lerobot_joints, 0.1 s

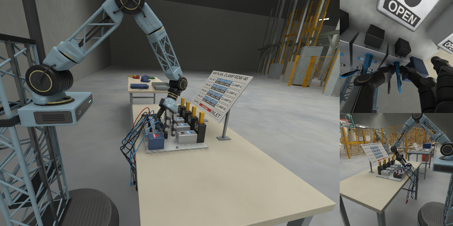R joints 11 42 21 109 -30 65 93, 568 -34 943, -43 -30 -85, 45 -89 8, 6, tips 0 -14 174, 30 94 177, 0 15 177, -30 95 176. Torso joints 553. Base. Camera 417 -839 1309, 24 92 -32, 97 -23 5
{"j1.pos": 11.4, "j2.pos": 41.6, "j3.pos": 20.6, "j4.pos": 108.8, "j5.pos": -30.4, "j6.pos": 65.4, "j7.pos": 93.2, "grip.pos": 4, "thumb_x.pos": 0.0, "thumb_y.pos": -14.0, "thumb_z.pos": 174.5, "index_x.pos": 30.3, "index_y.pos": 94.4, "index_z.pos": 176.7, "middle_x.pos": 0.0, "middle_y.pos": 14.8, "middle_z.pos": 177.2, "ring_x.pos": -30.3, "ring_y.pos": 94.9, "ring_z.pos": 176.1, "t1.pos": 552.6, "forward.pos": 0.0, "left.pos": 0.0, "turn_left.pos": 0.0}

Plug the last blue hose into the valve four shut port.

{"j1.pos": 11.0, "j2.pos": 41.6, "j3.pos": 20.3, "j4.pos": 108.7, "j5.pos": -30.7, "j6.pos": 65.6, "j7.pos": 93.8, "grip.pos": 0, "thumb_x.pos": 0.0, "thumb_y.pos": 15.7, "thumb_z.pos": 157.8, "index_x.pos": 30.3, "index_y.pos": 94.2, "index_z.pos": 176.7, "middle_x.pos": 0.0, "middle_y.pos": -30.5, "middle_z.pos": 148.1, "ring_x.pos": -30.3, "ring_y.pos": 94.7, "ring_z.pos": 176.2, "t1.pos": 552.7, "forward.pos": -0.1, "left.pos": 0.0, "turn_left.pos": 0.0}
